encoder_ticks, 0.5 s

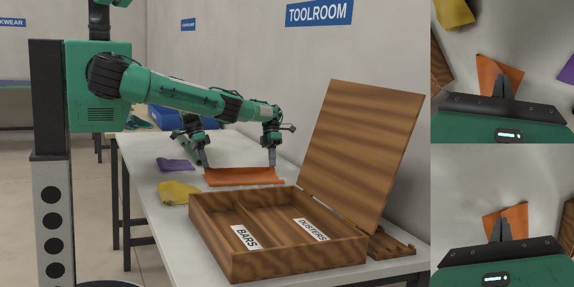R joints 75 -5 -89 39 64 -99 -134, 720 -41 902, -7 -40 -91, -2 -91 41, 2. L joints 71 30 -100 122 47 -58 99, 442 -24 904, 22 -44 -87, 9 90 -43, 1. Torso joints 703. Base. Camera 31 -1516 1378, 28 93 -24, 96 -28 4
2904,1994,1038,2488,2780,916,529,2,2853,2391,909,3436,2585,1386,3173,1,703,0,0,2048

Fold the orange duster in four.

2884,1917,1033,2364,2765,955,495,3,2823,2440,895,3432,2559,1429,3141,0,703,0,0,2048
